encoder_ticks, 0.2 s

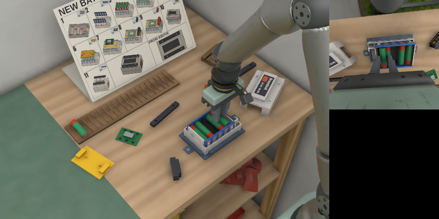R joints 14 27 5 121 -4 32 -7, 461 -74 69, 0 0 -100, -1 100 0, 21. Torso joints 525. Base. Camera -104 582 1065, 51 -41 -75, -63 -78 0
2206,2353,2100,3427,2005,2414,1968,21,525,0,0,2048

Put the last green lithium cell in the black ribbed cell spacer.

2206,2343,2101,3424,2007,2427,1968,21,525,0,0,2048
